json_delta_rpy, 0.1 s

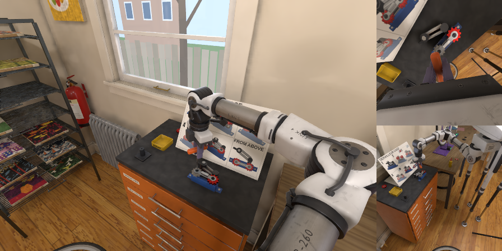R 740 -117 150, 1 0 -100, -96 -26 -1, 15. Base. Head -8 33. Camera 258 -12 595, 83 -12 -55, -14 -99 0

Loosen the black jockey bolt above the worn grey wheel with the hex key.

{"arm": {"position": {"x": -0.2, "y": 0.2, "z": -0.3}, "grip": 0.00}}
